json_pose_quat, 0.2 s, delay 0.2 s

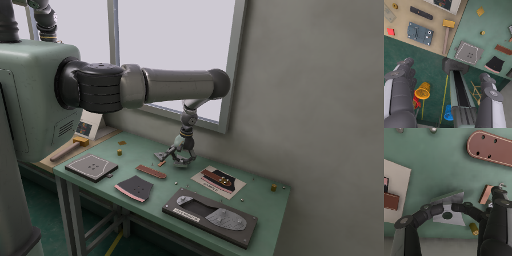R 533 -357 35, 0 9 -100, 1 100 9, 11, tips 0 -16 128, 23 88 140, 0 13 130, -23 86 141. L 447 191 395, 0 0 -100, 0 -100 0, 126, tips 0 76 145, 23 -74 147, 0 -74 147, -23 -74 147. Base. Camera -495 -558 701, 90 14 -42, 19 -98 8
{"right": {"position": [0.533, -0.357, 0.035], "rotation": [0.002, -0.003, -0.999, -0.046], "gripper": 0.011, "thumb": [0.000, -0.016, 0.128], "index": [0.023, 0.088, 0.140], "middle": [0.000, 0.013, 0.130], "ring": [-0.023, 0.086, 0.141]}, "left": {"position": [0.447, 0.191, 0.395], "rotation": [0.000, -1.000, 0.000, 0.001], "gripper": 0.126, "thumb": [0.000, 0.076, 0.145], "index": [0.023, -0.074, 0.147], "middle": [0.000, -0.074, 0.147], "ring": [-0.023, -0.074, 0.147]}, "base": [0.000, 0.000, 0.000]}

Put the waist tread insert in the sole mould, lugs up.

{"right": {"position": [0.505, -0.371, 0.076], "rotation": [-0.004, -0.104, -0.994, -0.046], "gripper": 0.000, "thumb": [0.000, 0.000, 0.118], "index": [0.023, 0.083, 0.143], "middle": [0.000, -0.011, 0.114], "ring": [-0.023, 0.078, 0.145]}, "left": {"position": [0.446, 0.191, 0.395]}, "base": [0.000, 0.000, 0.001]}
